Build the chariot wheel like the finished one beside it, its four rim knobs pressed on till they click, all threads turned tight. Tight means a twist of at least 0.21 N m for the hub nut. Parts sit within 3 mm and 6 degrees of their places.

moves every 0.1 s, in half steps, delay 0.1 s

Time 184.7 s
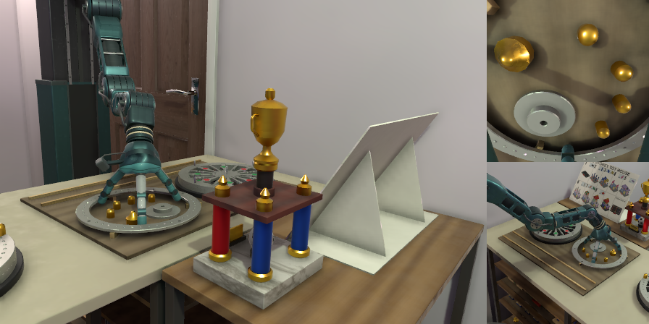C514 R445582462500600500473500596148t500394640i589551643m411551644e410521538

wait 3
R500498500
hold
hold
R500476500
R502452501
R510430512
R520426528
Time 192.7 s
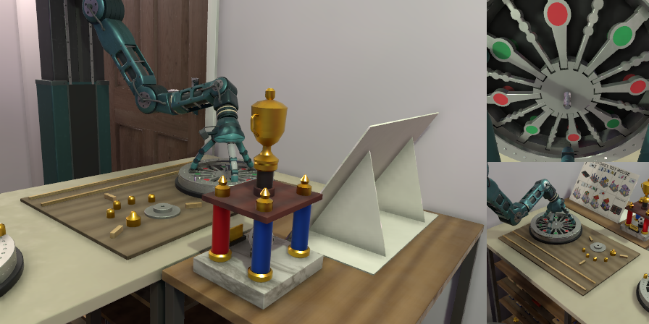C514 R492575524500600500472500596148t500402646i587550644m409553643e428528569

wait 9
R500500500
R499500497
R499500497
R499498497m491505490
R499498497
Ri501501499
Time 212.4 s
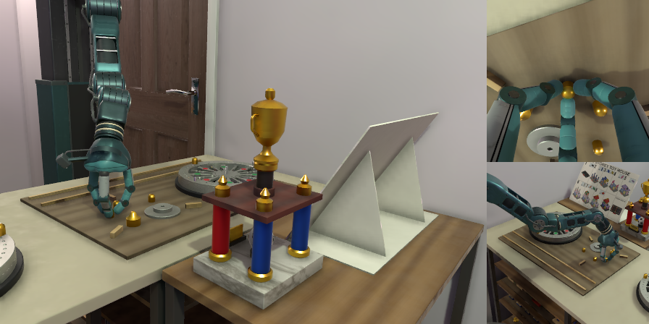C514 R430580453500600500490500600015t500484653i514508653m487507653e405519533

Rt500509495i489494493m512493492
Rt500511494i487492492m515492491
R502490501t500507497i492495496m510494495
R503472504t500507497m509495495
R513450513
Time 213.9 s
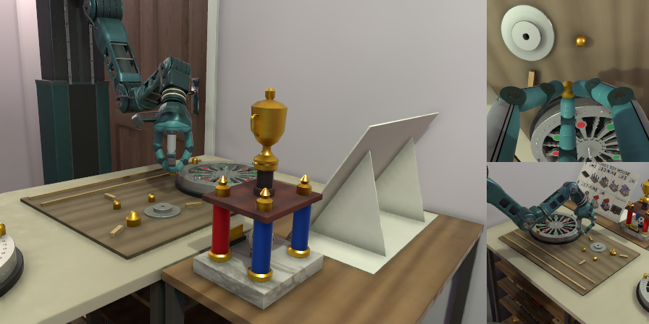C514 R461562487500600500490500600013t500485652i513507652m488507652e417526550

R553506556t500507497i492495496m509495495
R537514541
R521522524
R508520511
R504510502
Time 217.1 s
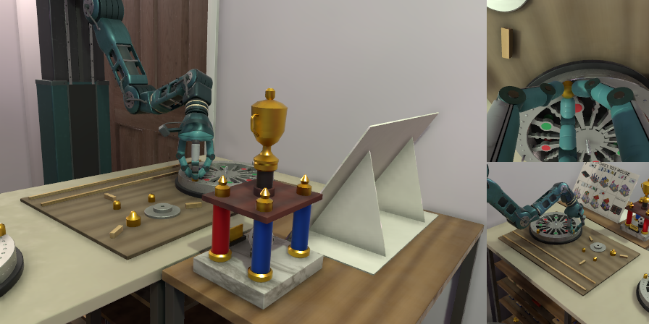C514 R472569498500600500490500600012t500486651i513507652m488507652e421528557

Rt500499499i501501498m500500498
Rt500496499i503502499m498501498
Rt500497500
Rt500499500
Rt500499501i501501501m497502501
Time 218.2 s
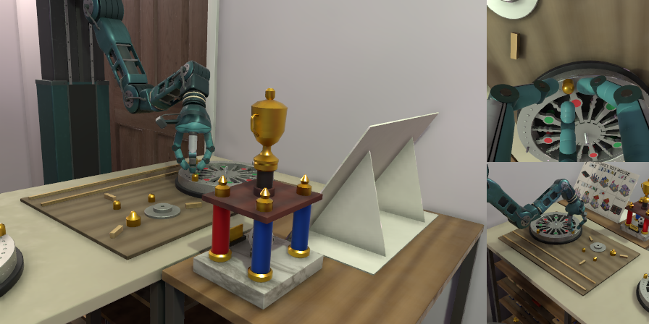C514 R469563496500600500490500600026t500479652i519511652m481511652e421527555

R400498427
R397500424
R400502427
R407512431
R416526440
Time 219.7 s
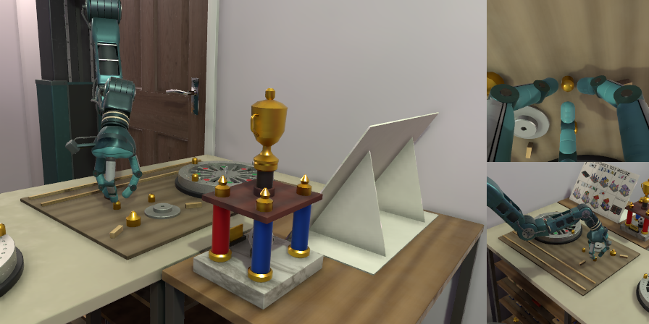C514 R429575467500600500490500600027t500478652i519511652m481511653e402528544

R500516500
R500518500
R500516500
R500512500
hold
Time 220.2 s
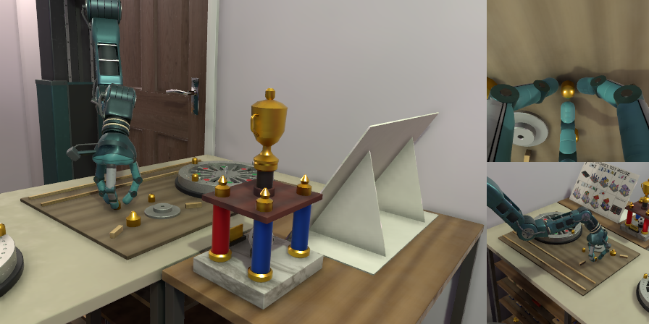C514 R429579466500600500490500600027t500478652i519511652m481511653e402529545

hold
hold
Rt500502500i498499500m503498500
Rt500504500i496498500m505497500
Rt500504500
Rt500504500i496498500m505497500
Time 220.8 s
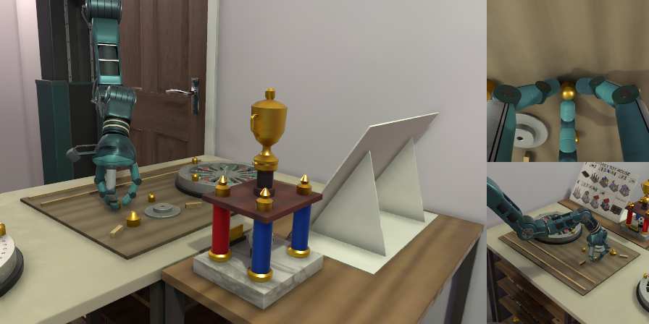C514 R429580467500600500490500600022t500481652i517510652m484509653e402529545

Rt500504500i496498500m505497500
Rt500504500i496498500m505497500
Rt500501500i499499499m502499499
Rt500504498i494496497m507496496
Rt500508495i489493493m512493492
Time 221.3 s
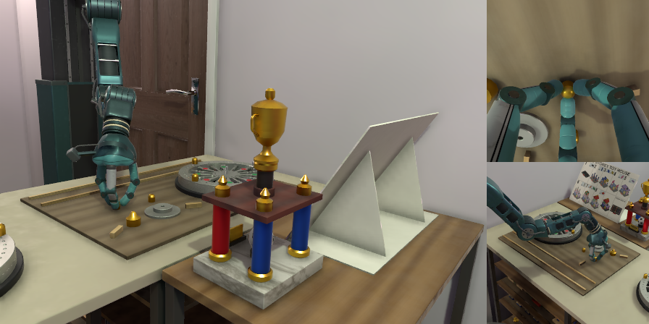C514 R429580467500600500490500600015t500484653i514508653m487507653e402529545

Rt500510494i486492492m514492491
R500498500
R501480503t500509496i488493493m512493493
R507458508500498500500
R524440523500496500500
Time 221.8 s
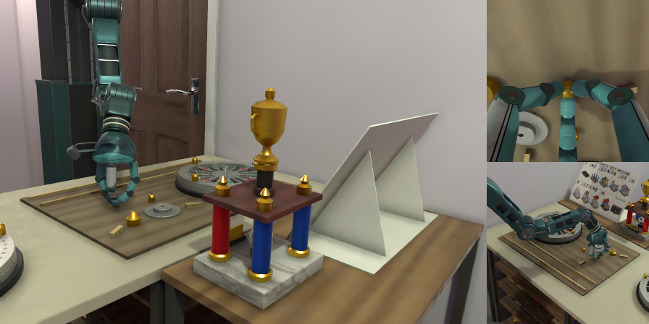C514 R429577467500600500490500600012t500485651i513507652m489507652e402529545

R542434541500494500500
R562440560500494500500
R576454576500492500500
R583472584502490501500
R586488588502488501500
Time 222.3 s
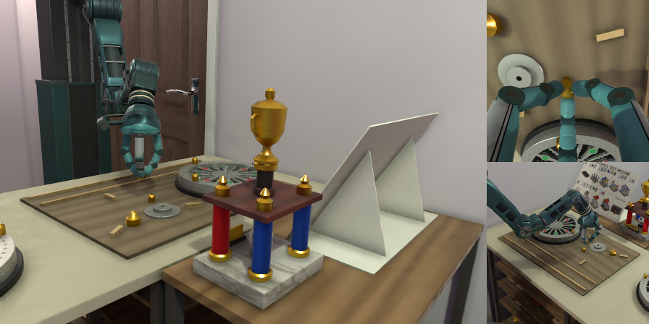C514 R443563481500600499484501599012t500485652i513507652m489507652e407530549

R588496587502490501500
R588500587502490501500
R588500587500490500500
R586500588501488498500
R587500589501488498500
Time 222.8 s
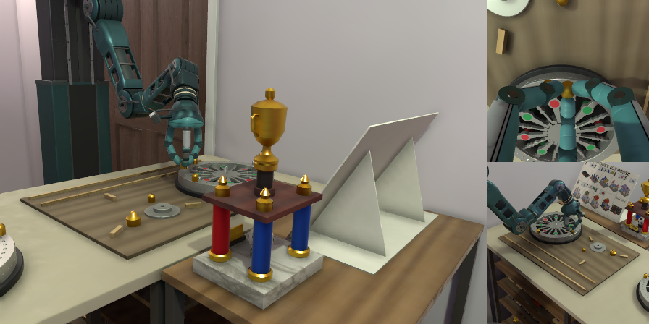C514 R466562504499600499475501597012t500485652i513507652m489507652e416532560

R588500587502490501500
R588500587502490501500
R587500586501490498500
R586502588501490498500
R587500586500490500500
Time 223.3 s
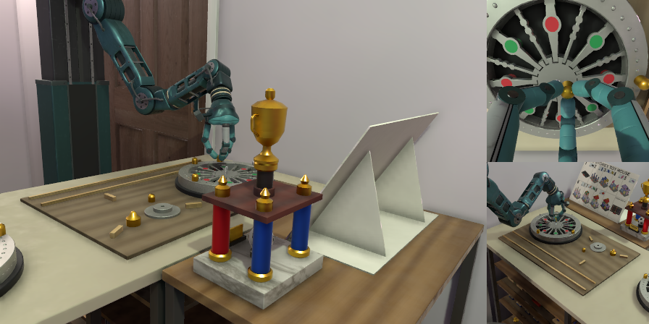C514 R487562525499600500467500594012t500485652i513507652m489507652e426529568

R582498582500490500500
R574500575501490498500i489492493m512492493
R562504563501492498500i489492493m512492493
R549508549501494498500i489492493m512492493
R533516532501496498500i489492493m512492493
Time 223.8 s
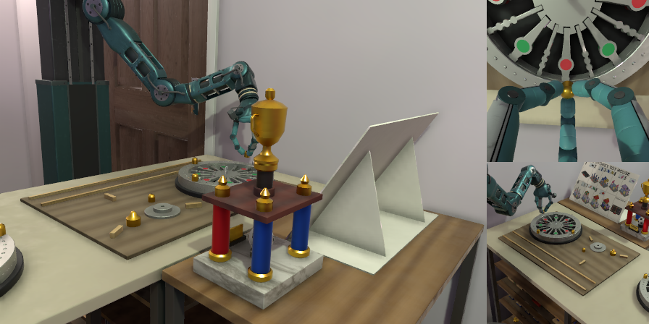C514 R508563546499600500458500591012t500485652i513507652m489507652e438522576

R517522520i489492493m512492493
R506516505i489492493m512492493
R502506501500500500500i489492493m512492493
Rt500510495i489492493m512492493
Ri489492493m512492493
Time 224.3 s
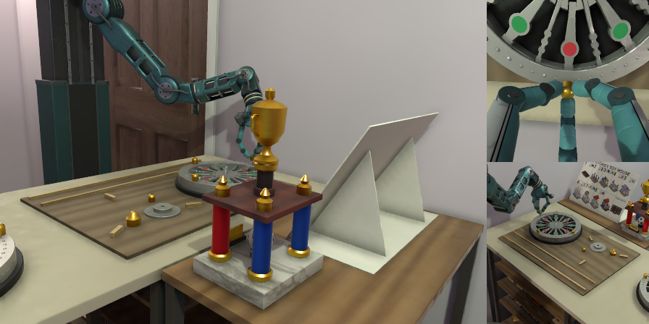C514 R512566550500600500457500590012t500485652i513507651m489507652e441521578

Rt500514493i484489490m517489489
R501502503t500527483i468480473m532480472
Rt500539468i456474450m544474448
R501506503t500540465i456473446m545474444
R502510501t500540465i456474446m544474444
R500516500i456474446m544474444
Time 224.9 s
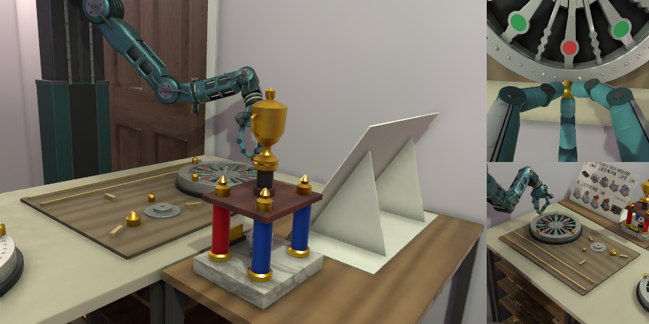C514 R512566550500600500457500590009t500486651i511507651m490506651e441521578

R500520500t500539466i456474446m544474444
R497524501i456474446m544474444
R500524500
R499532502
R499536502
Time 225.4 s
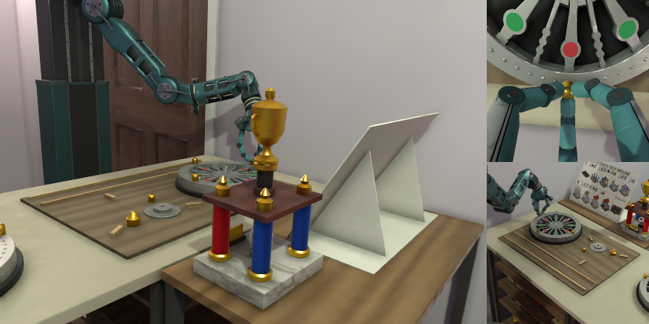C514 R512570550501600500457501590009t500487650i511507650m490506651e441521578

R500536500
hold
R500526500
R500514500
R500504500
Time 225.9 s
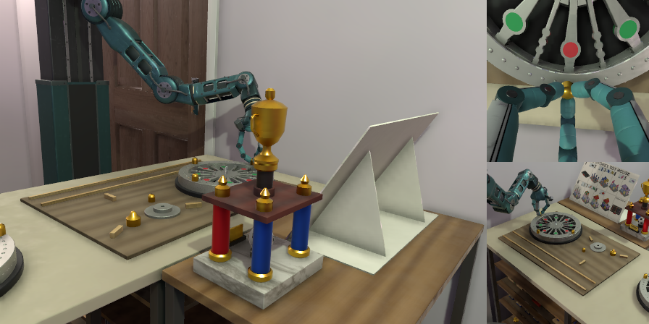C514 R512570550501600499457501590009t500486650i511507650m490506651e441521578

R500496500
R499494502
hold
hold
R497498501
hold
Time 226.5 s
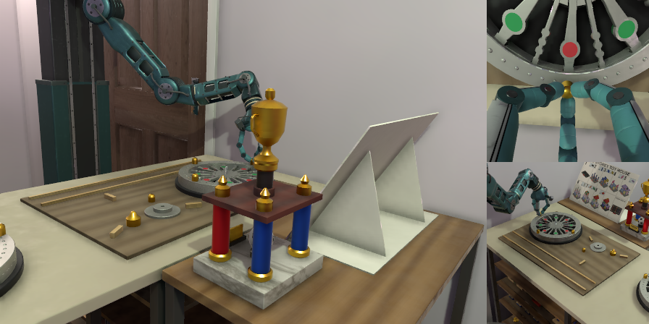C514 R512570550500600500457500590009t500486650i511506650m490506651e440521578

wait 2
Rt500535474i460477457m541476455
R500496500t500516491i479488486m521488485
Rt500499500i499500500m501500500
R500494500i501500500m499500500
R500496500t500499499i501500499m499500499
Rt500499499i501500499m499500499
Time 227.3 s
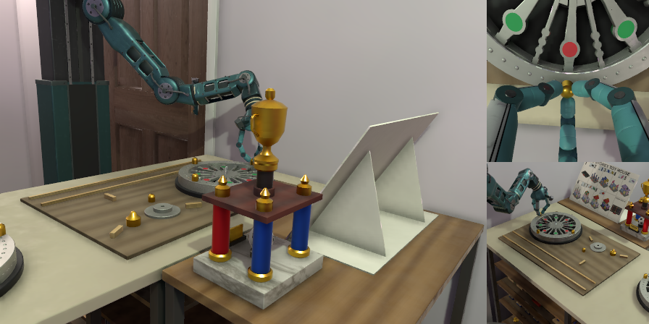C514 R512569550500600500457500590014t500484651i513507652m488507652e441521578

Rt500498499i502501499m498501499
Rt500498500
R500498500i502501500m498501500
R496484498t500498501i503502501m495503501
R492464494t500498502i503502501
R471464470500502500500t500497502i503502501m496502501
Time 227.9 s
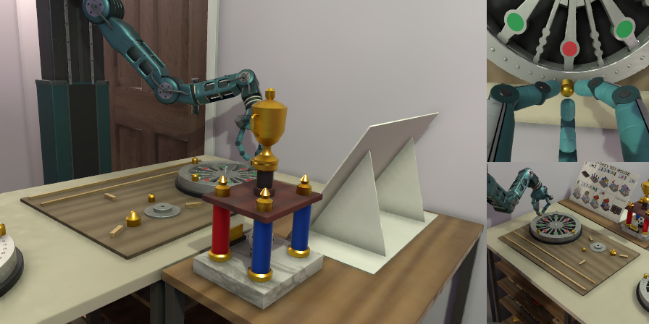C514 R512568550500600500457500590020t500481650i516509651m485508651e441521578

R446476442500504500500i502501502
R423492421500506500500i502501501m498501501
R413498409500506500500
R410500408502506501500
R411500406501506503500
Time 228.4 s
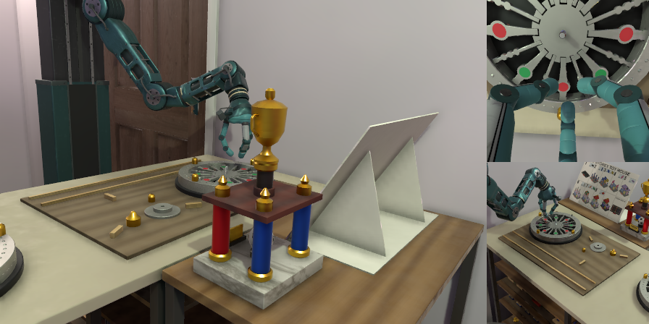C514 R498562535500600500460500592027t500478652i519511652m481511652e432527572

R412500409499508502500
R412500409500508500500
R411500406500506500500
R411500406499506502500
R411500406497508501500
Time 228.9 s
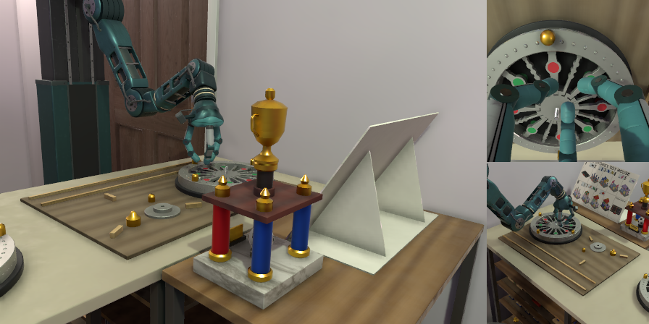C514 R474562511500600501466499594028t500478652i519511652m481511653e420531563

R412500409498508499500
R416510413500506500500
R424522419499504502500
R441538439499504502500
R459548457
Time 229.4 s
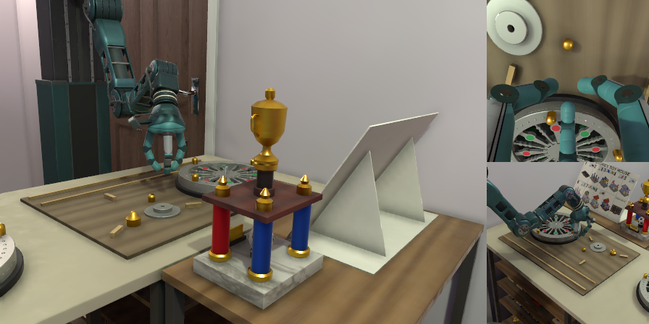C514 R452564488500600500471499596028t500478652i519511652m481511653e410531553

R478550478498502499500
R493542492
R500526500
hold
R500502500
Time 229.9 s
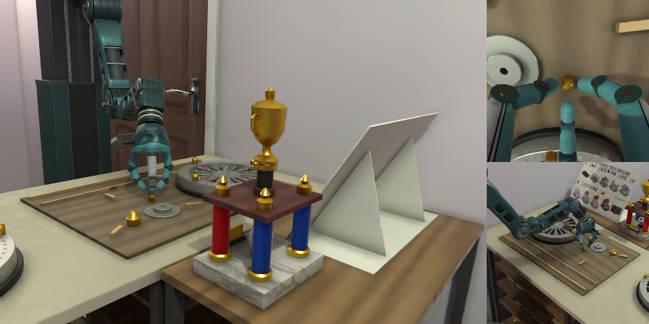C514 R446575482500600500473500596028t500478652i519511652m481511653e407532553

hold
hold
R500504500
R498510499
R497514501
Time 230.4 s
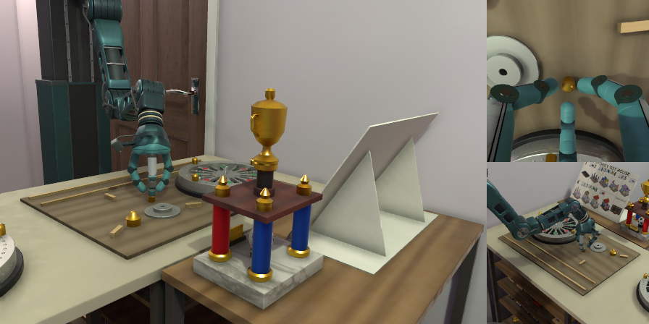C514 R446576481500600500473500596028t500478652i519511652m481511653e407532553

R500516500
R500516500
R500514500
hold
hold
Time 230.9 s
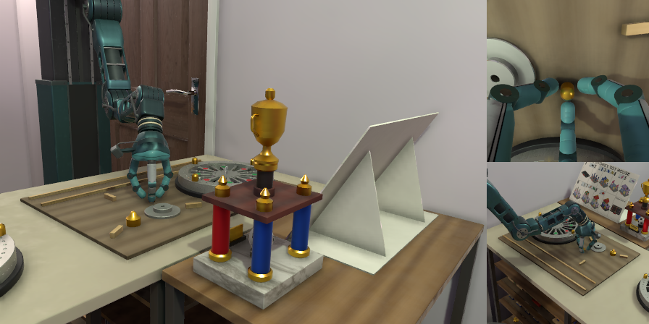C514 R446580481500600500473500596028t500478652i519511652m481511653e406532554

hold
Rt500503501i497498500m504498500
Rt500504501i496498500
Rt500504500i496498500m505497500
Rt500506500i496498500m505497500
Rt500505500i496498500m505497500
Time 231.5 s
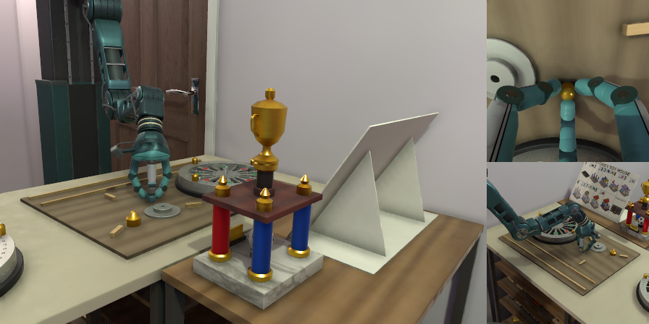C514 R446580481500600500473500596020t500482653i516509652m484509653e406533554

Rt500505500i496498500m505497500
Rt500502499i498499499m503498498
Rt500506497i493496496m508495495
Rt500510494i488493493m513493492
Rt500512494i487492492m514492491
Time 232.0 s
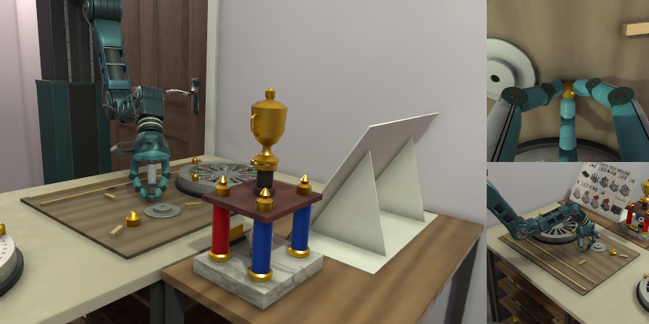C514 R446580481500600500473500596014t500485653i514508652m487507653e406533554

R500494500m514492492
R502474501t500509495i489494494m512493493
R506450501t500507497i492495496m509495495
R513428505502498501500
R525410508502496501500
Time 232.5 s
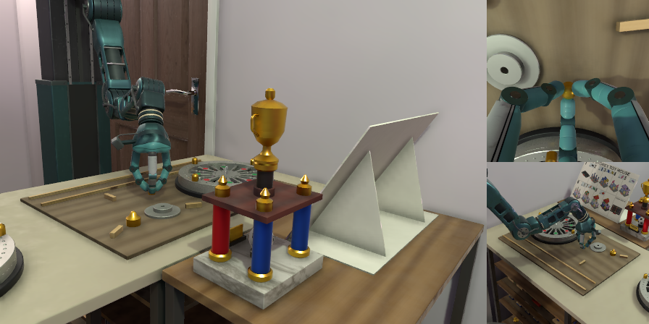C514 R447573482500600500473500596012t500486652i513507652m488507652e407532553

R543402513500494500500t500508496m510494495
R561404517500492500500t500509496i490494495m512493494
R578414523502490501500i491495495m511494494
R591428528502488501500t500507497i492495496m510494495
R602448533500486500500
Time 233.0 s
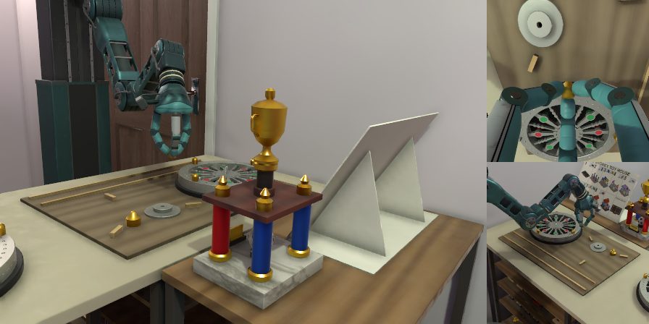C514 R461549486500600500466500594012t500486652i513507652m488507652e417525547

R608468534500484500500
R612486536500484500500
R614494535501484498500
R614500535501484498500t500509495i491495495m511493493
R613500534500484500500t500510495i490494495m513492493
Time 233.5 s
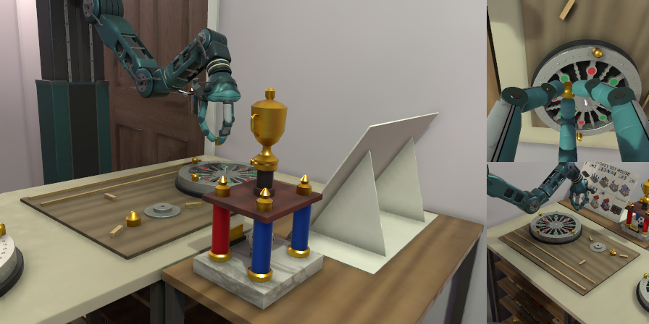C514 R490543495499600500453499588013t500486652i513507652m487507653e434514548

R604500534498486499500t500511495i488493494m514492492
R592500531499488497500
R575506524499488497500
R558512518499490497500
R536520509
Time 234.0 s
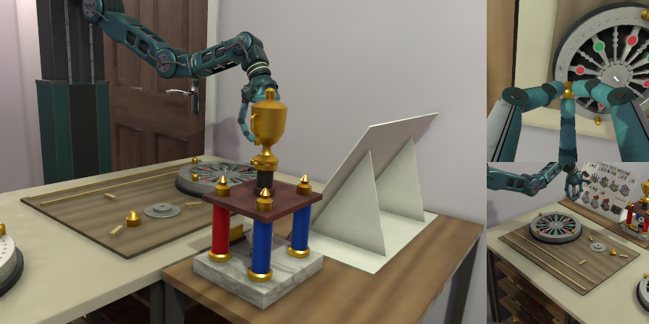C514 R513544502499600500444499583012t500486652i513507652m488507652e448499550

R518520505
R504512500500500500500t500509495i490494494m512492493
Rt500507497i492496496m510494495
hold
hold
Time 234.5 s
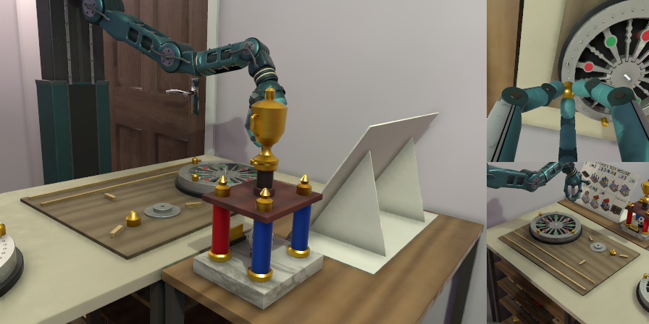C514 R518547504499600500442500581012t500486652i513507652m488507653e451495551

R500504500
R500514500e500514500
R500530500e500532500
R500546500e500544500
R500554500e500546500
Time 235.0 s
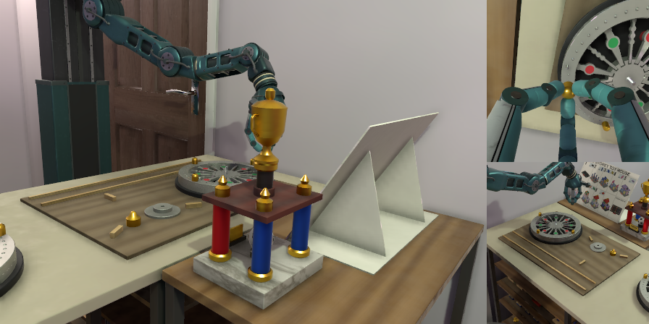C514 R518552504500600500442500581012t500486653i513507652m488507653e451498551

R500550500e500544500
R500546500e500544500
R500542500e500544500
R500536500e500544500
R500520500e501532498
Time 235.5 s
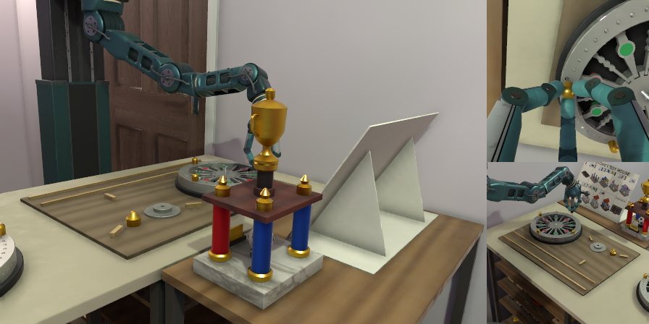C514 R518564504500600500442500581012t500486653i513507652m488507653e450510551

hold
hold
hold
hold
hold
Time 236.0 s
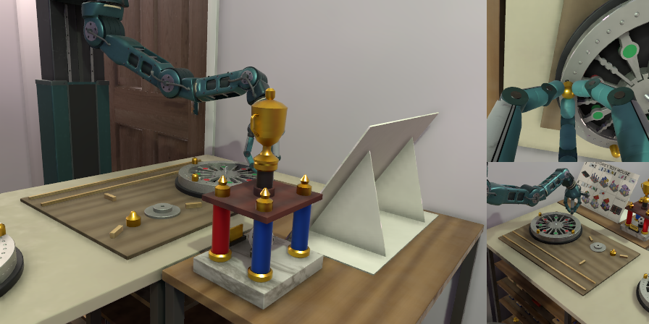C514 R518566504500600500442500581012t500486653i513507652m488507653e451513551

R501504498t500516491i483490489m520488486
R503506499t500526483i470483477m532481473
R501508498t500532477i463479467m538477463
R500512500m538477463
R500518500
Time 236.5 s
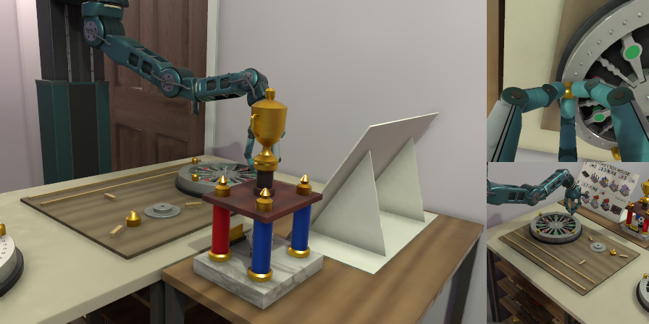C514 R518567504500600500442500581009t500488651i512507651m489507652e451513551

R500522500
R500526500m537478463
R499536502t500532476i462478464m539477460
R499544502t500535472i459477457m542475453
R499550502t500538468i456475450m545474447
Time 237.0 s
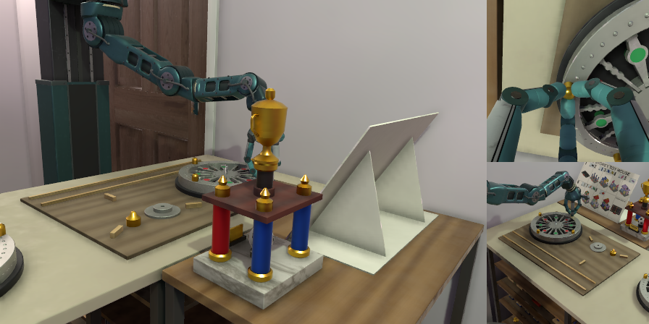C514 R518570503501600499442501581009t500489651i512507650m489507651e451512551

R499552502t500539465i456475448m546474443
R499550502
R499540502
R499526502
R499512502
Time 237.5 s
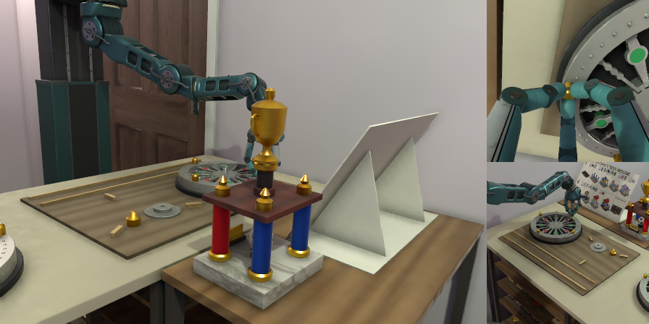C514 R518570503500600499442501581008t500489650i511506650m489507651e451511551

R499502502
R499500502
hold
hold
R499500502t500522486i472484478m529483477
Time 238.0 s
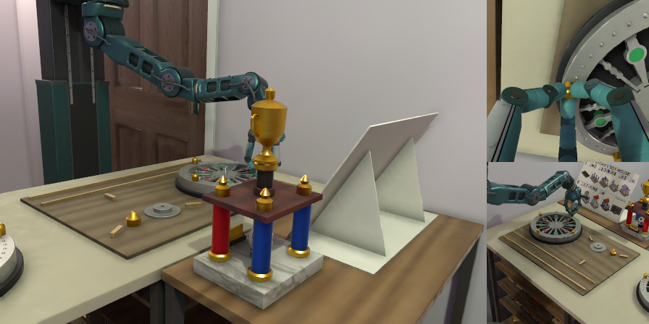C514 R518569503499600500442500581008t500489650i511506650m489506651e451513551

Rt500501500i500500501m501500500
Rt500495502m498501501
Rt500494502i501501500m497502501
Rt500494501i502501499m497502500
Rt500495501i503502500m496502501
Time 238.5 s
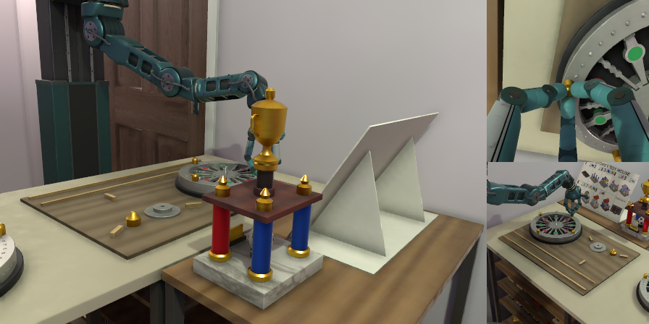C514 R518568504500600500442500581009t500489649i511507650m488507651e451513551

Rt500488502i511506502m489506501
Rt500479502i518510502m483510500
Rt500480502i517510502m485509501
Rt500490501i509505501m491505501
hold
